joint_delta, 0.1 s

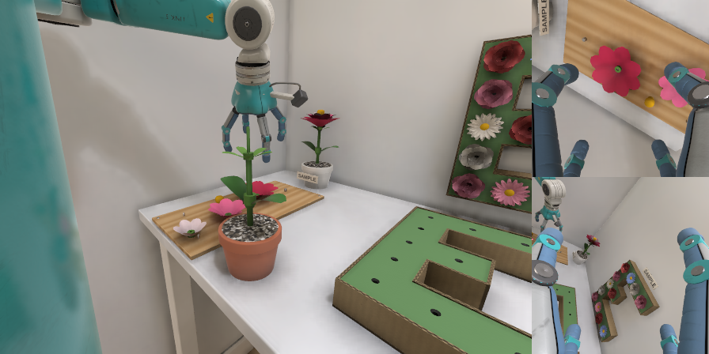R joints 53 54 4 115 -76 61 -92, 447 -180 479, 38 92 -7, 92 -38 -7, 126, tips 0 -73 123, 72 0 123, 0 72 123, -72 0 123. L joints 73 97 -69 121 -104 83 -62, 424 472 167, 25 32 -92, -23 -90 -37, 105, tips 0 60 124, 58 0 124, 0 -58 124, -58 0 124. Torso joints 383. Base. Head 52 17. Camera 135 73 240, 59 75 -30, 78 -62 0

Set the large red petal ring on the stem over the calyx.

L461470485373570439385505t500502500i504500499m500496499r496500499 B500500500
